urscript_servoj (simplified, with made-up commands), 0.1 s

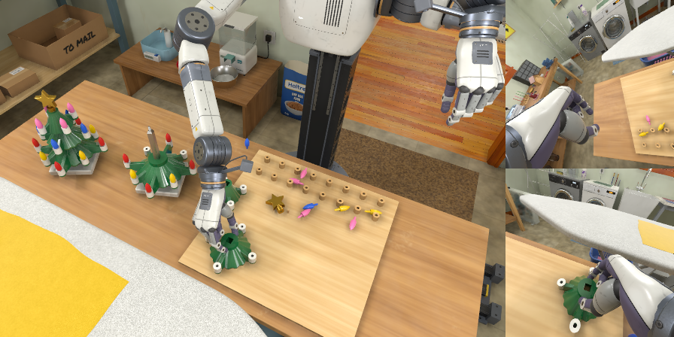R joints 83 6 -118 50 77 -22 73, 735 33 55, 0 43 -90, 100 -1 0, 22, tips 15 20 124, 16 71 125, 6 44 71, -10 40 63, -21 39 57. L joints 90 78 -58 123 73 -101 60, 460 380 383, 0 0 -100, -92 -39 0, 11, tips 15 -29 124, 15 -66 125, 6 -44 74, -10 -40 66, -21 -39 60. Torso joints 720. Base. Camera 1127 301 843, -59 -31 -74, -46 89 0
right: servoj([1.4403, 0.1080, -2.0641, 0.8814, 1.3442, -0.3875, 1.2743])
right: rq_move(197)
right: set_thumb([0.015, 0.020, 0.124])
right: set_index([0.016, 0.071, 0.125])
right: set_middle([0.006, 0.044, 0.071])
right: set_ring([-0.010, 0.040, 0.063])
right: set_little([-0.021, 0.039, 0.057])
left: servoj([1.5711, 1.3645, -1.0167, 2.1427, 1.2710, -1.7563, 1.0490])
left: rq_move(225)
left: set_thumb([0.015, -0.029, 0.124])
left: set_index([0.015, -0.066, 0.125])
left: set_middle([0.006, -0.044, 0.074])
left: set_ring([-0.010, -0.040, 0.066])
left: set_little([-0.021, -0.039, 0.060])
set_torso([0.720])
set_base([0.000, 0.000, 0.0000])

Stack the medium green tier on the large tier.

right: servoj([1.4422, 0.1089, -2.0632, 0.8831, 1.3459, -0.3891, 1.2734])
right: rq_move(237)
right: set_thumb([0.016, 0.035, 0.121])
right: set_index([0.017, 0.057, 0.122])
right: set_middle([0.006, 0.044, 0.069])
right: set_ring([-0.010, 0.040, 0.061])
right: set_little([-0.020, 0.040, 0.054])
left: set_thumb([0.015, -0.028, 0.124])
left: set_index([0.014, -0.066, 0.126])
left: set_ring([-0.010, -0.040, 0.065])
left: set_little([-0.021, -0.039, 0.059])
set_base([0.000, 0.000, 0.0001])
